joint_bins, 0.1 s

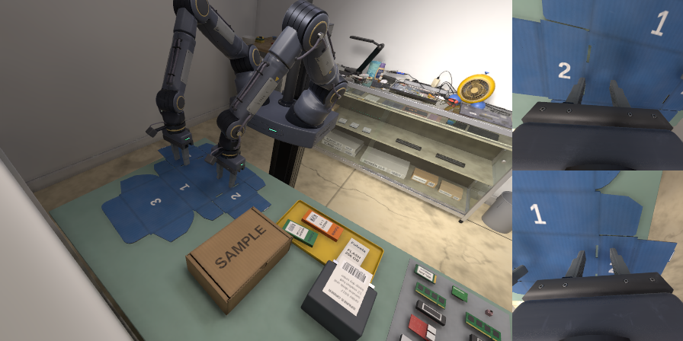R joints -11 56 -7 88 -15 38 19, 523 -116 850, 0 9 -100, -1 -100 -9, 46. L joints -17 56 -9 93 -12 35 21, 497 83 851, 0 -8 -100, -2 -100 8, 46. Torso joints 566. Base. Camera 959 496 1405, -66 -42 -63, -60 80 10

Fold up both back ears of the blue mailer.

133 129 128 122 129 130 125 106 135 132 130 113 128 137 120 106 128 128 128 128
